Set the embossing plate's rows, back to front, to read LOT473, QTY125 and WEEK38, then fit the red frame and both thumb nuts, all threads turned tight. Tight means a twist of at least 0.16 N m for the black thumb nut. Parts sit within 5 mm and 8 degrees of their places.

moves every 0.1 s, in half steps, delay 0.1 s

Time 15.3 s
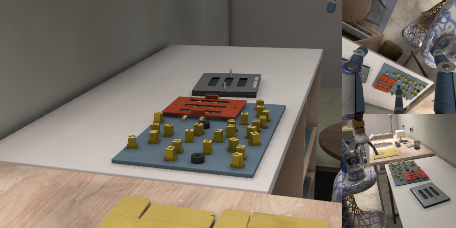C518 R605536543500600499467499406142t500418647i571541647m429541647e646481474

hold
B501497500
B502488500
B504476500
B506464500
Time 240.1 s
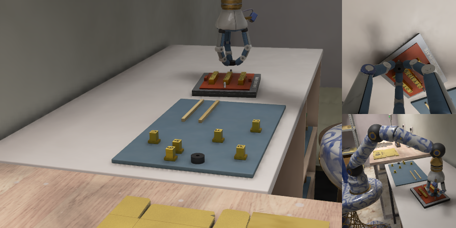C518 R542584635500600500516500401020t500482646i516509646m485509646e590499573

R500502500
R500506500
R499510502
R499512502
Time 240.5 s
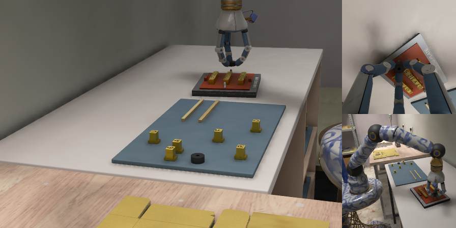C518 R542585635500600500516500401020t500482646i516509646m484509646e590499573

R500512500
R500512500
R500510500
R500512500e491502498
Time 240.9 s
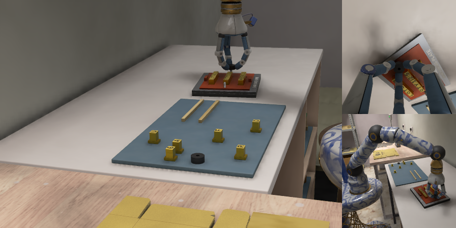C518 R541587635500600500516500401020t500482646i516509646m484509646e590500574

R500512500
R500510500
R502508501
Rm511495494
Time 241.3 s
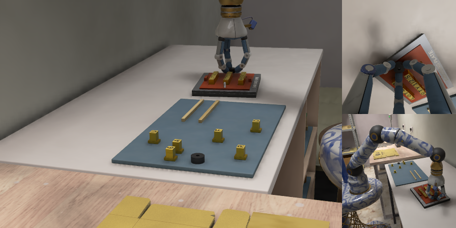C518 R541590635500600500516500401020t500482646i516510646m484509646e588501574

hold
hold
R500500500500542500500
R500500500500586500500
R500500500500606500500
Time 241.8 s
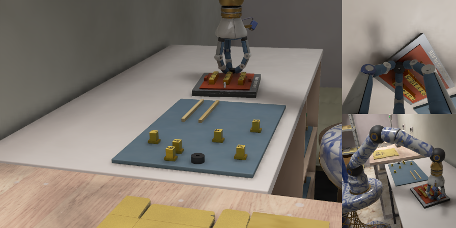C518 R541590635500600500505500400020t500483646i516510646m484509646e588501574

R500500500500600500500
R500500500500564500500
R500500500500524500500
hold
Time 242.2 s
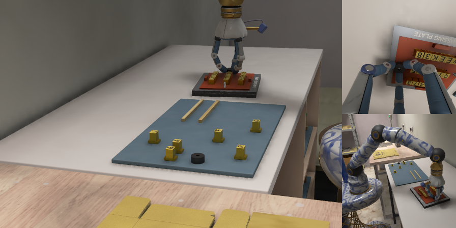C518 R541590635500600501444501417020t500482646i516509646m485509645e585501571

hold
R500500500500480500500t500506497i491495496m508495496
R500498500500460500500t500502499i497498499m503498499
R501488498500438500500t500499500i501500500m500501500
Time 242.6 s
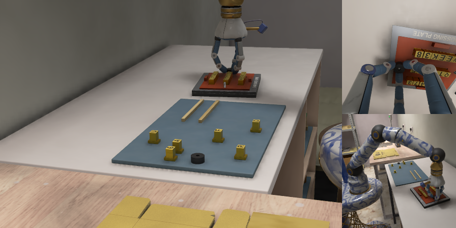C518 R541590635500600501447501415020t500482646i516510646m484509645e585501571

R500478497500422500500t500499500i501500500m499501500
R501474498500406500500t500499500i502501500m499501500
R500480500500402500500t500499500
R500490500500434500500t500497500i502501500m498501500
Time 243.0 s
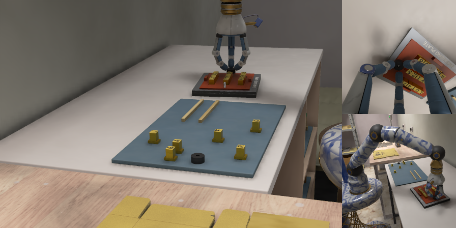C518 R542587635500600500497500400023t500481646i517510646m483510646e588500573

R500498500500474500500
Rt500498500i501501500m498501500
R500500500m498501501
R500498500500498500500t500502501i499499501m501499501
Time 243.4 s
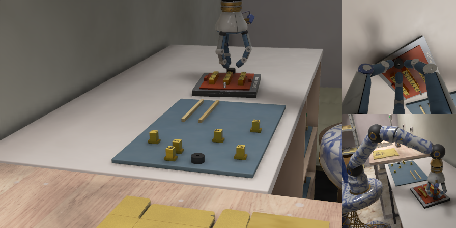C518 R541585635500600500526500404028t500478646i519511646m481511646e590500574

R500498500500486500500t500507501i494496501m506496501
R500500500500472500500t500505500i497498500m503498500
R500502500500464500500t500510496i487493494m513492494
R501502498500462500500t500503500i497499500m503498500
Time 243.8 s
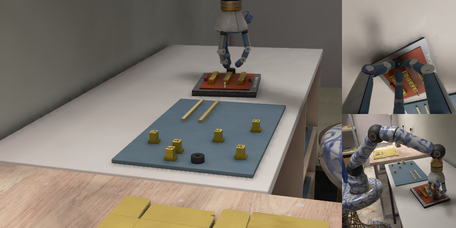C518 R541585635500600500536500407020t500483647i516509647m484509647e590500574

R501502498500462500500t500503501i497498501m503498501e516504513
R500500500500464500500t500501502m500500503e533510527
R499498502500478500500t500508496i490494494m510494494
Rt500521488i475485482m526485481
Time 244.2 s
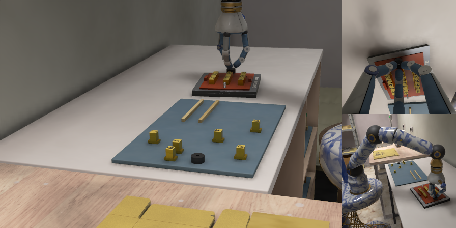C518 R541586635500600500559500419010t500487647i512507647m489506647e594501577

R498500499500498500500t500499501i500500501m499501501
Rm496503503
Ri504503503m496503503
R501500498500508500500
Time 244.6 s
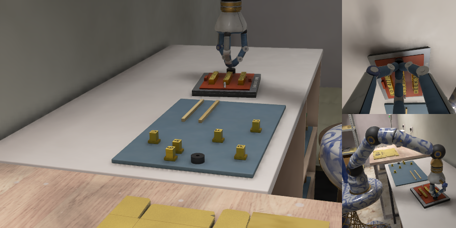C518 R541586635500600500563500422003t500490646i508504645m492504645e595501578

R501508498499550502500
R501514498499594502500
R500512500500616500500
R500508500498622499500
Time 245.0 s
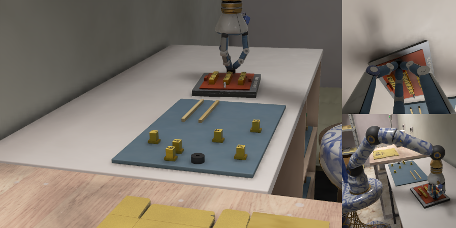C518 R542587635499600500533500406007t500489647i510506646m490506647e594501577

R500508500498624499500
R502508501498622499500
R503508500498624499500
R503508500497624500500m499500500
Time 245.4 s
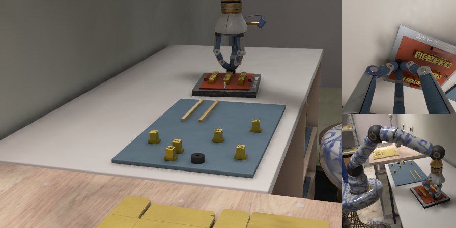C518 R541587635500600501450500414007t500489646i510506646m490506647e590500574

R501508498497624500500
R501508498498622499500i501499500
R501508498498622499500i502499501
R501508498498624499500t500498501
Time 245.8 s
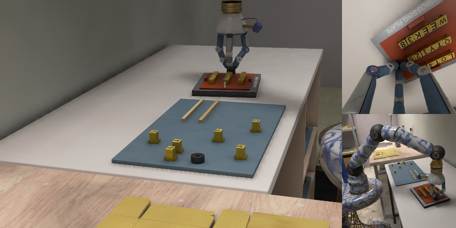C518 R541587635500600500401500483007t500490646i509506646m490506646e586500571

R501508498498622499500
R501508498498624499500t500497501m500499501
R501508498498624499500i502499501
R501508498497624500500
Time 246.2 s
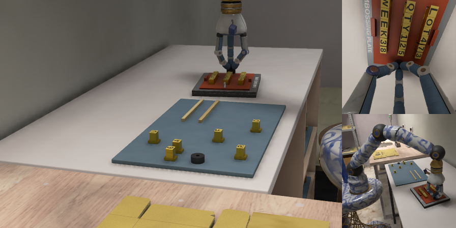C518 R541587635500600500424500565007t500490646i509506646m490507646e581500568

R501510498498624499500i502499501
R501510498498622499500t500501500
R501510498498624499500
R501510498500624500500
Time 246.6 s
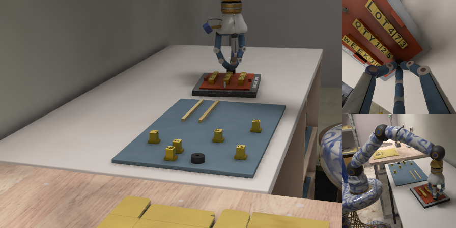C518 R542587635500600500501500600008t500487647i510505647m491506646e577502565

R501510498498622499500m498499501
R500510497498624499500i501501501
R501510498498624499500t500501499
R500510497498624499500t500502499m497500501
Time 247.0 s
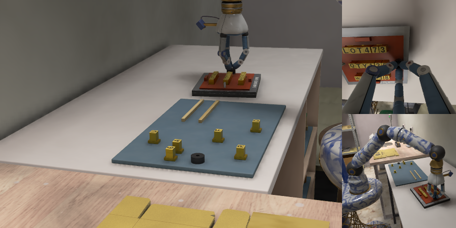C518 R542587635500600500577500563007t500487647i511505646m491505646e572503562

R500510500498622499500
R500510500500622500500i501502501
R500508500500622500500t500503499m497501501
R500508500500618500500i501503501
